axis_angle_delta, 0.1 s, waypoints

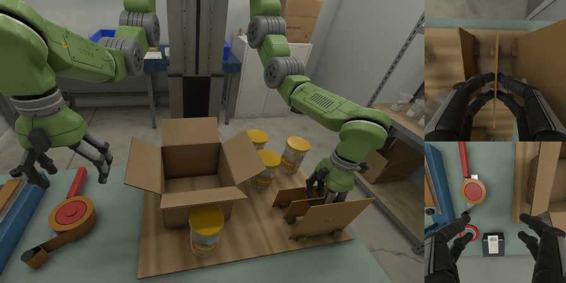R 574 -327 1040, 0 0 -100, 0 100 0, 86, tips 18 -51 146, 18 51 147, -18 51 147, -18 -51 147. L 610 272 885, 0 0 -100, 100 0 0, 0, tips 18 8 147, 18 -7 147, -18 -7 147, -18 8 147. Base. Camera 896 -130 1365, -76 19 -62, 18 98 7

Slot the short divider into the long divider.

right position: 0.0 0.0 0.0; rotation: 0.99 0.09 -0.09 0.2; gripper: 8.6; thumb: 0.0 0.0 0.0; index: 0.0 0.0 0.0; middle: 0.0 0.0 0.0; ring: 0.0 0.0 0.0
left position: 0.0 0.0 4.5; rotation: -0.15 0.99 -0.08 0.2; thumb: 0.0 -1.5 -0.8; index: 0.0 2.2 -1.3; middle: 0.0 2.3 -1.3; ring: 0.0 -2.3 -1.3
base: 0.1 0.0 0.0
